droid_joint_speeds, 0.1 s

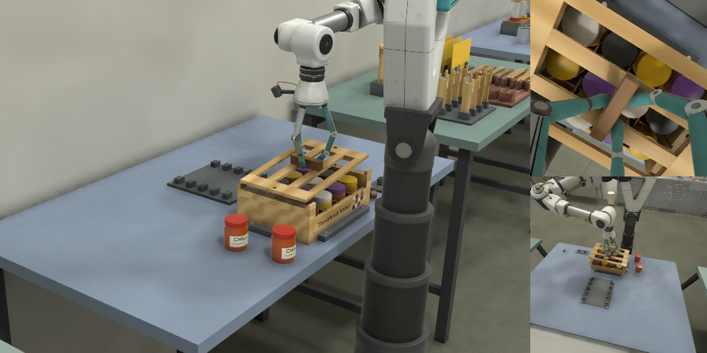R joints 56 63 -81 133 -116 84 -7, 279 -185 138, 0 1 -100, -22 -97 -1, 25, tips 0 -18 201, 17 9 199, -18 8 199. Torso joints 482. Base. Camera -261 1488 800, 34 -87 -37, -93 -37 3

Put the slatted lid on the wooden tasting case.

[-0.09, 0.24, 0.03, -0.02, 0.10, -0.39, -0.25, 0.94, 0.000, 0.000, 0.000, 0.000, 0.000, 0.000, 0.000, 0.000, 0.000, 0.000, 0.000, 0.000, 0.00]
